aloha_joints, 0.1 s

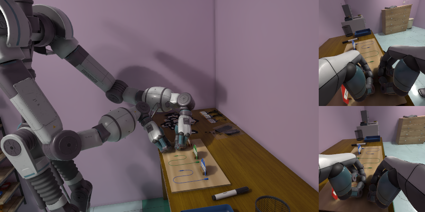R joints 25 1 -55 86 -32 -106 149, 575 57 7, 58 2 -81, -1 -100 -4, 0, tips 25 44 133, 27 70 135, 8 55 93. L joints 39 21 -37 72 75 -79 -47, 608 60 7, -35 -9 -93, -27 96 1, 0, tips 21 -49 132, 28 -65 136, 9 -56 79. Torso joints 564. Base. Camera 622 -949 535, -8 96 -28, 99 6 -8
[0.683, 0.369, -0.651, 1.250, 1.306, -1.377, -0.824, 0.00, 0.021, -0.049, 0.132, 0.028, -0.065, 0.136, 0.009, -0.056, 0.079, 0.445, 0.018, -0.968, 1.498, -0.563, -1.853, 2.609, 0.00, 0.025, 0.044, 0.133, 0.027, 0.070, 0.135, 0.008, 0.055, 0.093, 0.564, 0.000, 0.000, 0.000]

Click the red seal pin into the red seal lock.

[0.684, 0.368, -0.650, 1.242, 1.307, -1.377, -0.829, 0.00, 0.028, -0.069, 0.120, 0.033, -0.044, 0.121, 0.009, -0.055, 0.079, 0.446, 0.018, -0.967, 1.496, -0.562, -1.851, 2.609, 0.00, 0.024, 0.047, 0.133, 0.027, 0.065, 0.135, 0.008, 0.055, 0.093, 0.564, 0.000, 0.000, 0.000]
